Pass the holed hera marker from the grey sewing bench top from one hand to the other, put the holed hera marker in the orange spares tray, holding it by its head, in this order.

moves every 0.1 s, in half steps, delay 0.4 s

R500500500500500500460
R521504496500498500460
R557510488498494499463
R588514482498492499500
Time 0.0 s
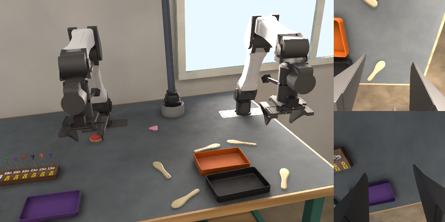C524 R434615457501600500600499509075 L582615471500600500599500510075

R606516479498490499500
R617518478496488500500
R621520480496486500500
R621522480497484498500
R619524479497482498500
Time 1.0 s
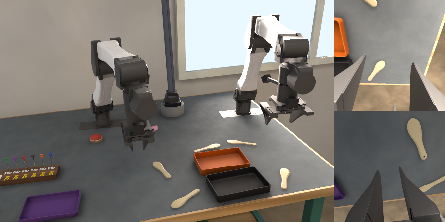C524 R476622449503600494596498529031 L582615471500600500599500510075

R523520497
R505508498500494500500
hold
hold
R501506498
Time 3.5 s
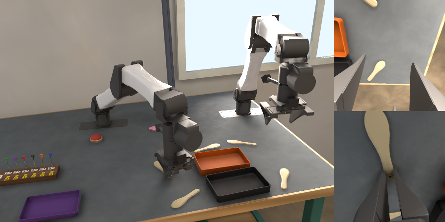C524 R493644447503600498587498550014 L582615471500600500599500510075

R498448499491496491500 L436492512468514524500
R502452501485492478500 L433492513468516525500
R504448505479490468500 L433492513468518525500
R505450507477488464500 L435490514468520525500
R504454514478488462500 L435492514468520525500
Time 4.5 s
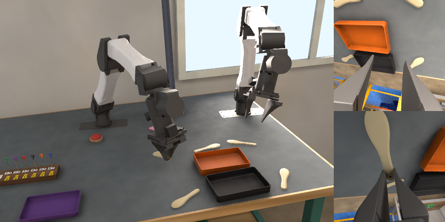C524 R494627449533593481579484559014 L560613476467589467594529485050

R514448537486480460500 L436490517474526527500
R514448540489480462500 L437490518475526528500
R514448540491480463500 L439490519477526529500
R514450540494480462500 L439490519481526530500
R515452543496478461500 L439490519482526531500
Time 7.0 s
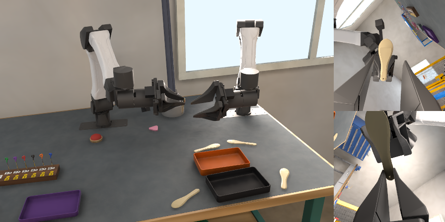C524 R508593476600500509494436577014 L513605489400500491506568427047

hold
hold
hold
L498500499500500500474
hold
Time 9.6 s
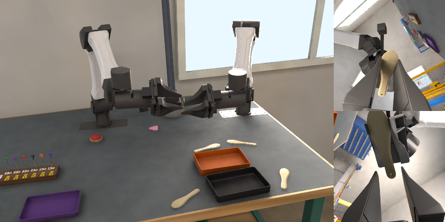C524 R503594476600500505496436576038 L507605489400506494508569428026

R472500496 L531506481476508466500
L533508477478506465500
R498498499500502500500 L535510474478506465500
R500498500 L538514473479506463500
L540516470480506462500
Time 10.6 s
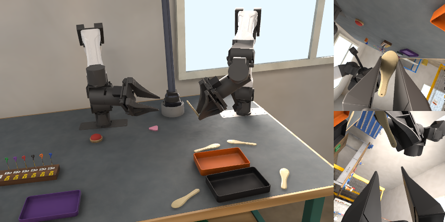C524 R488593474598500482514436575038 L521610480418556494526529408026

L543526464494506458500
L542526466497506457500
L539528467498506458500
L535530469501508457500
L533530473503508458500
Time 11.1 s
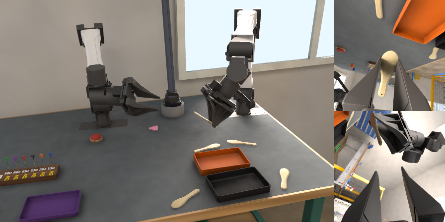C524 R488593474598500482514436575038 L531615471440579490529510405026

L532532476506510457500
L528534479507510458500
L522534485509512459500
L517536491508514461500
L510530494509512468500
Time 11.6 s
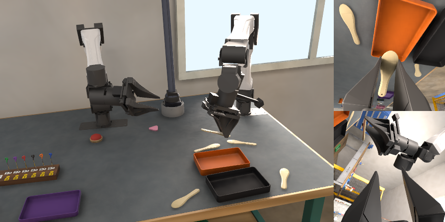C524 R488593474598500482514436575038 L539621464470595492526500403026

hold
L503506499
hold
L500502500501502498500
hold
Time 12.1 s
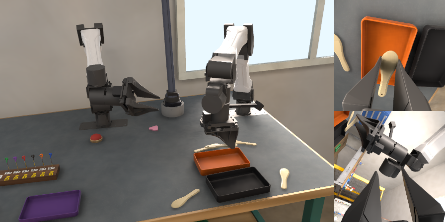C524 R488593474598500482514436575038 L543629461498600499518500402026

hold
L501522503502500497500
L502544505502496497500
L502554505502494497500
L500550504502496497500
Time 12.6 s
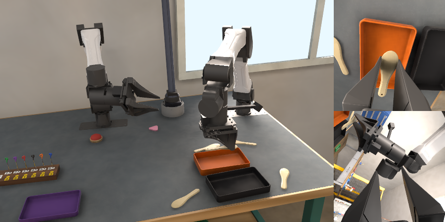C524 R488593474598500482514436575038 L543629461499600500517500401026

L501542503
L502536501501498498500
L500528500
L500520500501498498500
L501512498
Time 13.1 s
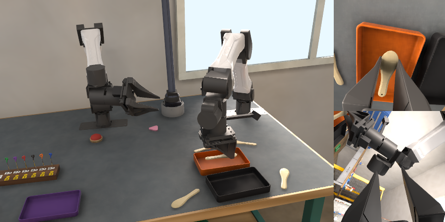C524 R488593474598500482514436575038 L543639462501600502519501402026

hold
hold
L501504498498500499510
L501504498498500499507
hold
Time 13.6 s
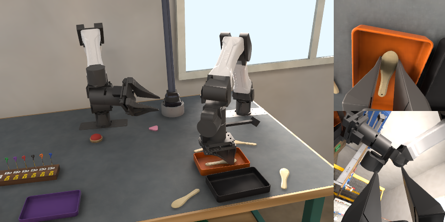C524 R488593474598500482514436575038 L543643462502600503520502402026

hold
L499498497
L498476499
L498446499500500500509
L499412497
L498392499499498502515
L497394501496498503500
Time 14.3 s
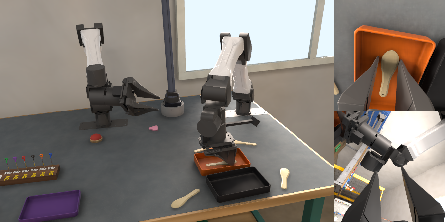C524 R488593474598500482514436575038 L544643462502600502520502402033

L496408503495500502500
L498440503496500503500
L499470502
L499490502
hold
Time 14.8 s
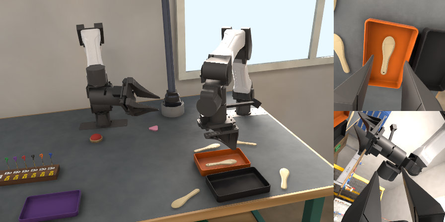C524 R488593474598500482514436575038 L543622461501600501520501402050

hold
hold
hold
hold
hold
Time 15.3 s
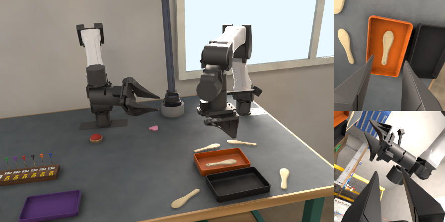C524 R488593474598500482514436575038 L543617461500600500520500402050

hold
hold
hold
hold
hold
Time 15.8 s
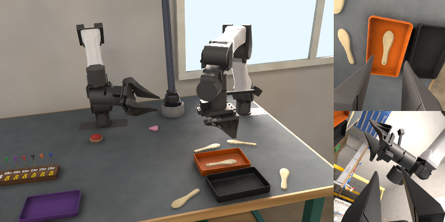C524 R488593474598500482514436575038 L543617461500600500520500402050

hold
hold
hold
hold
hold
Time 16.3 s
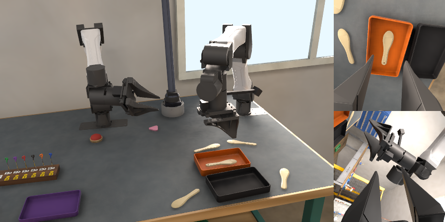C524 R488593474598500482514436575038 L543617461500600500520500402050

done
